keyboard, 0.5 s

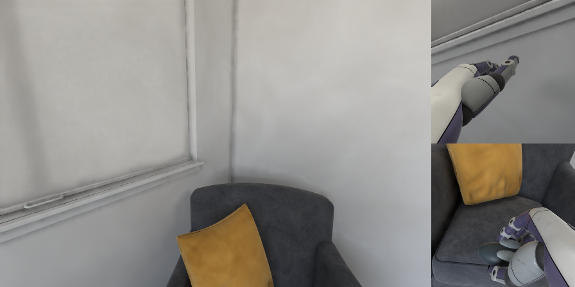R 49 755 160, -31 88 36, 40 -22 89, 33, tips 14 22 124, 21 69 126, 4 70 125, -13 66 122, -28 81 109. L -572 473 203, -28 83 48, 85 45 -29, 17, tips 69 -88 86, 30 -116 117, 6 -124 124, -19 -116 119, -43 -99 102. Base. Head -20 12. Camera 1444, 0 20 98, 100 0 0

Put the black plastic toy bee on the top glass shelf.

R> x15 thumb 1 -1 0 little 0 -1 0 L> x1 B -108 -63 -1.0
